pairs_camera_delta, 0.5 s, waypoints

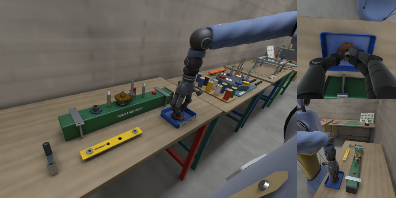R 171 60 764, -11 85 52, -78 24 -57, 9, tips 0 -16 176, 15 15 178, -15 16 177. Camera 472, 11 -85 -51

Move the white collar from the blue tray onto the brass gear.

position x=+3 y=-16 z=-9 grip=-9 thumb thumb_x=+0 thumb_y=+5 thumb_z=-2 index index_x=+0 index_y=-6 index_z=-2 middle middle_x=+0 middle_y=-4 middle_z=-1
